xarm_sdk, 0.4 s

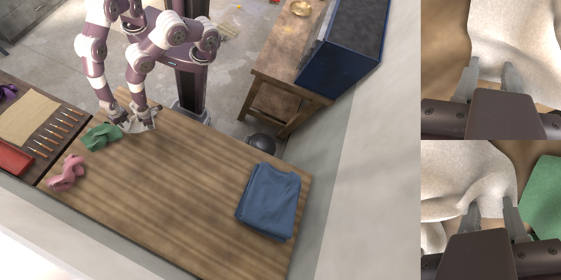R 435 -142 817, 0 0 -100, 97 -24 0, 34. L 371 -4 816, 1 0 -100, -74 -68 -1, 35. Base. Camera 705 482 1884, -36 -10 -93, -43 90 7
right.set_servo_cartesian([435.0, -142.3, 816.6, -180.0, -0.1, 75.9])
right.set_gripper_position(311)
left.set_servo_cartesian([370.7, -3.6, 815.6, -179.7, -0.6, -47.3])
left.set_gripper_position(315)
base.move(0.0, 0.0, 0.0)

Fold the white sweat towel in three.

right.set_servo_cartesian([430.6, -141.7, 814.5, -180.0, -0.1, 75.9])
right.set_gripper_position(192)
left.set_servo_cartesian([368.0, -6.7, 813.8, -179.7, -0.5, -47.3])
left.set_gripper_position(193)
base.move(-0.2, -0.1, 0.0)
